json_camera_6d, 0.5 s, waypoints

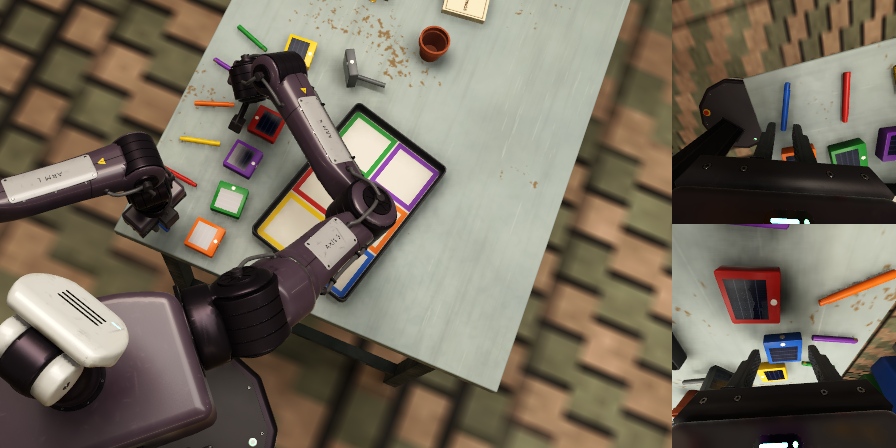R -138 -283 1646, 6 -15 99, -94 -35 0, 68. L -331 -8 1550, -10 26 96, 66 -71 26, 24. Camera 1561, 10 -27 -96
{"right": {"position": [-0.138, -0.283, 1.646], "rotation": [-0.348, 0.923, 0.164, -0.936, -0.352, -0.002], "gripper": 0.068}, "left": {"position": [-0.331, -0.008, 1.550], "rotation": [-0.748, -0.656, 0.103, 0.656, -0.707, 0.264], "gripper": 0.024}}

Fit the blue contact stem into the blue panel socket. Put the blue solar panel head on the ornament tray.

{"right": {"position": [-0.135, -0.287, 1.676], "rotation": [-0.355, 0.921, 0.163, -0.933, -0.360, 0.001], "gripper": 0.068}, "left": {"position": [-0.335, 0.002, 1.580], "rotation": [-0.748, -0.656, 0.103, 0.656, -0.707, 0.264], "gripper": 0.024}}
